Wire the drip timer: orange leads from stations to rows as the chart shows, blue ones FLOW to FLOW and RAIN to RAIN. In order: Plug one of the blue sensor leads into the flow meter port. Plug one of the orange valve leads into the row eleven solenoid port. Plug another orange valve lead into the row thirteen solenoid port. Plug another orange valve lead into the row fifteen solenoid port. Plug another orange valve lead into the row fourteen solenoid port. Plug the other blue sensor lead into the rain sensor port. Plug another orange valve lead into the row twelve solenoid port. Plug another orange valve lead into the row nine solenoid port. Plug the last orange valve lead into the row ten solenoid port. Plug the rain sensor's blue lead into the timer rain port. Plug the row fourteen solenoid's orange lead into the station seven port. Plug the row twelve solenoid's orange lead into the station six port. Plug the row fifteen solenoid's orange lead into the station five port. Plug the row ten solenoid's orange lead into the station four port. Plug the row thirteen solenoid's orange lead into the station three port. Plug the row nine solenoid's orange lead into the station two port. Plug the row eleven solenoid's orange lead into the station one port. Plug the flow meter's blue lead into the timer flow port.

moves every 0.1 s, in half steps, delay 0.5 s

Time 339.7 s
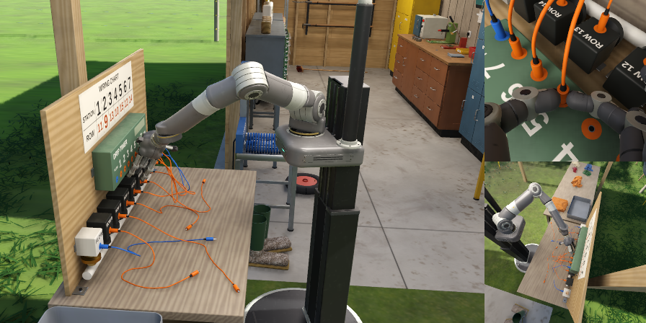C522 R399684709447558561497571430006t500482659i530595676m500511660r470596676e508586629

Rt500499500m500501500r500501500
R499500502t500497500m500503500r500501500
Rt500496500m500504500
R503498500t500494500i500505497m500508500r500504498
R517496499t500495499i500516491m500508500r500508496
R535492499t500497499i500517491r500523485
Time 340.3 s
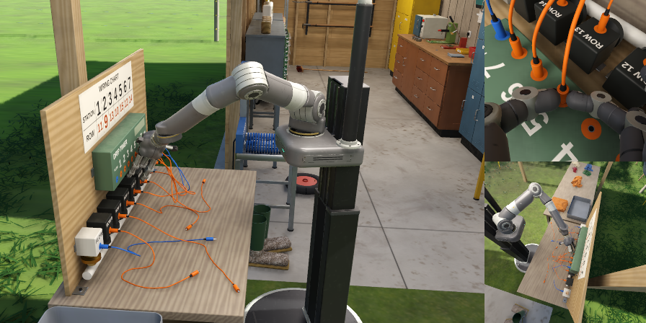C522 R400684709447559561498571430006t500482659i530595676m500511661r470595676e508586630

R559488496t500499499i500520487r500519487
R578486496i500515489r500516489
R589484495r500508493
R589484495i500506495r500505496
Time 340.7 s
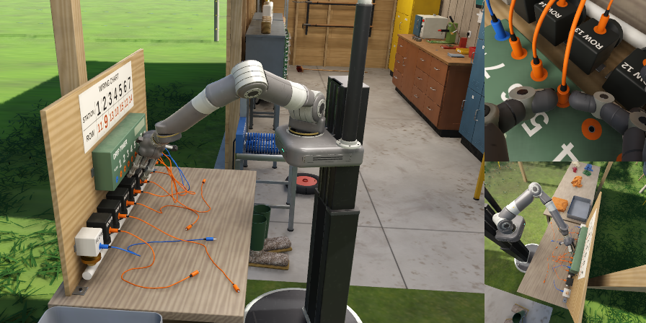C522 R400684709447559561498571430014t500479659i530596675m500515661r470598675e508585630

R587488488498498499500
R583496477497494497500
R573512452492486491500
R560528428486478485500
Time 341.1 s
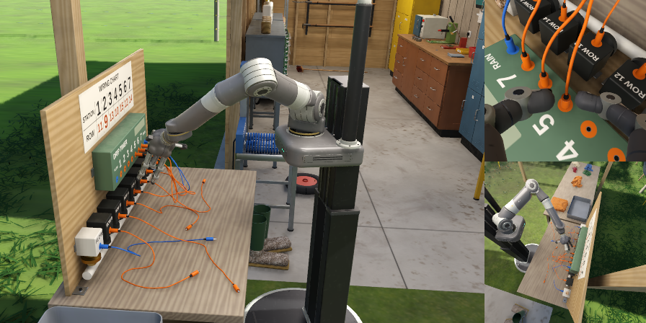C522 R414681708447559561498571430022t500476658i530620660m500521661r470621660e521581623

R551538417483472483500
R548540417484468481500
R551540414484466481500
R549540416486466483500
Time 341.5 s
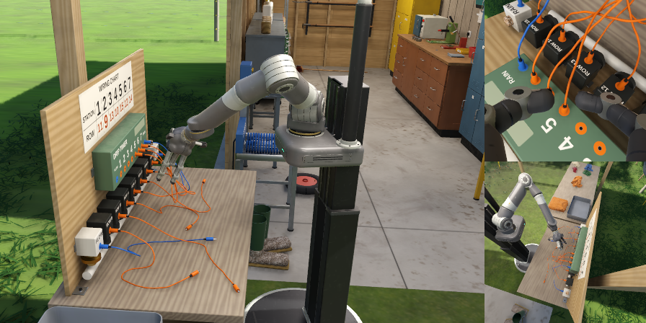C522 R433679704445561557502569428022t500476658i530624657m500521661r470624657e536576619

R548540414486464483500
R546540413486462483500
R548540414486460483500
R548540414488458484500
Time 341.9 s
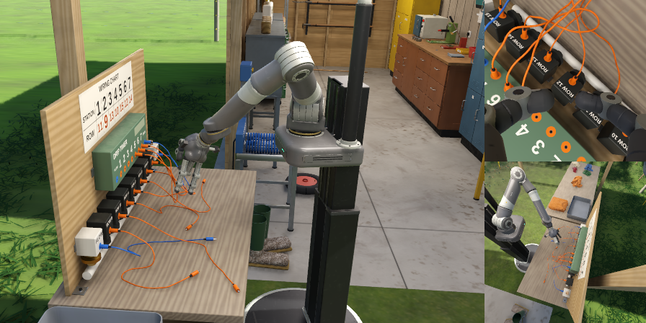C522 R445687685444574537527559424022t500476658i530624657m500521661r470624657e544566623

R546540416489458482500
R546540413489456482500
R545540415486456483500
R545540415486456483500
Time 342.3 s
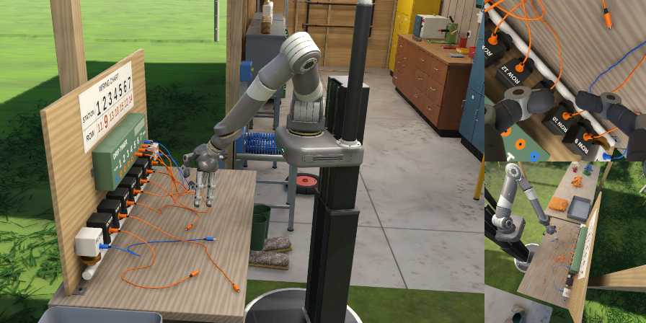C522 R456696666446583515554547430022t500476658i530624657m500521661r470624657e547561626

R545540415485456484500
R545540415485456484500
R546540413486454483500
R543540413486454483500
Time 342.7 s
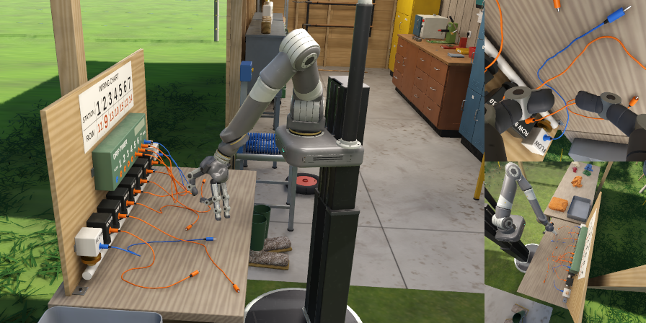C522 R465704650454589495576536445022t500476658i530624657m500521661r470624657e545561627

R543542413484456481500
R543542413483456480500e452544488
R543542413483456480500e454552486
R542542415483456480500e451556486
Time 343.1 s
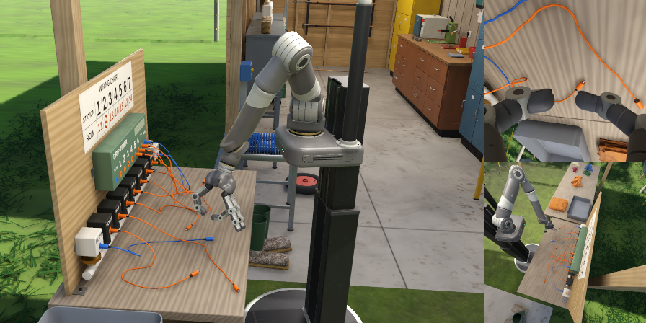C522 R476713630470592473593521470022t500476658i530624657m500521661r470624657e539563627

R539538418484460478500e452558488
R533534425484464478500e457558489
R524528444488474484500
R516518463492484488500
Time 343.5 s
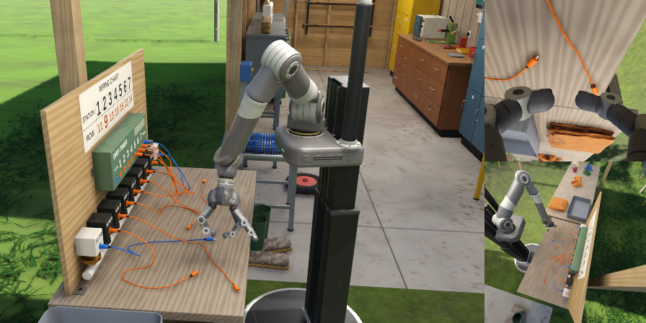C522 R488723609498590456600505505022t500476658i530624657m500521661r470624657e529573624

R507508482495492493500
hold
hold
R500500500
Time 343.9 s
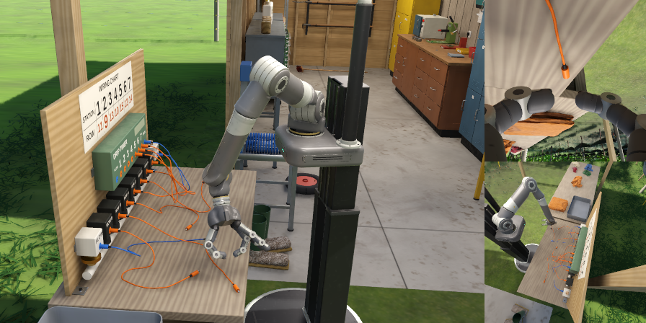C522 R497730593522584450595493531022t500476658i530624657m500521661r470624657e522582621

R501502498
R501512493500498500500
R503524487
R507540480499498502500
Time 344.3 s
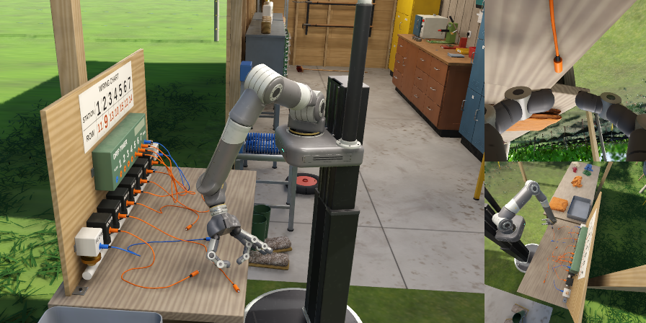C522 R499733589531581450592489539022t500476658i530624657m500521661r470624657e519587621

R508550475499496502500
R506550481
R504544490500498500500
R501536496
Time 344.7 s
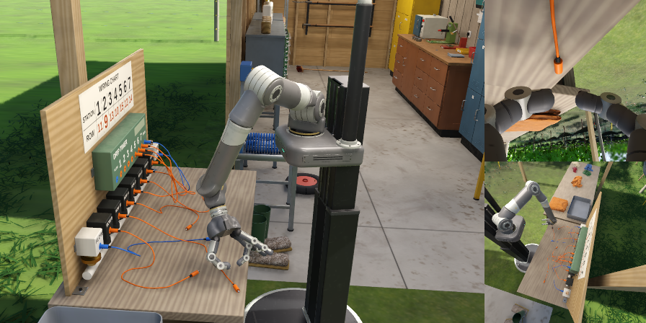C522 R500735587531581450591489539022t500476658i530624657m500521661r470624657e519589620

R501528498
R500514500
hold
hold
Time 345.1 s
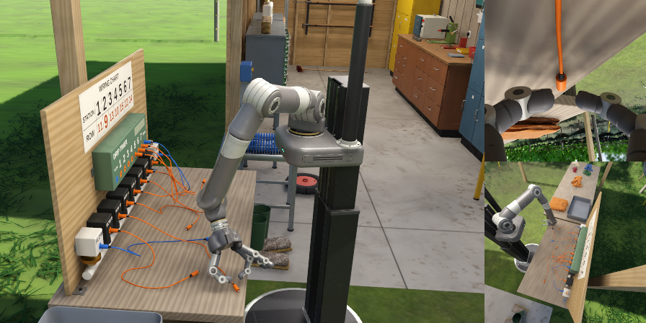C522 R501746583532580450590490542022t500476658i530624657m500521661r470624657e517599617

Rt500504501m500494500
hold
Rt500504500m500494499
Rt500504500m500494499
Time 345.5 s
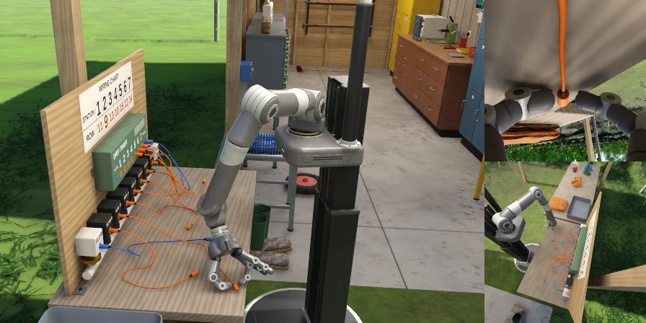C522 R501750582532580450590490542022t500476657i530624657m500521661r470624657e516602617

Rm500494499
R502502501t500503500m500495500
Rt500502499m500496498
Ri500497502r500497502
Rt500503498i500496504m500495497r500496504
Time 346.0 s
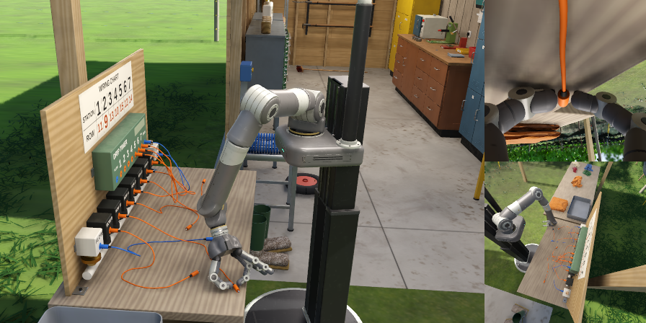C522 R501750583532581450590490542013t500480658i530624657m500516660r470624657e516602617

Rt500503499i500496504r500496504
R502492501i500496503r500496503
R502476501i500499501m500494497r500499501e511480499
R499456504502502501500t500504498i500499500m500493497r500500499
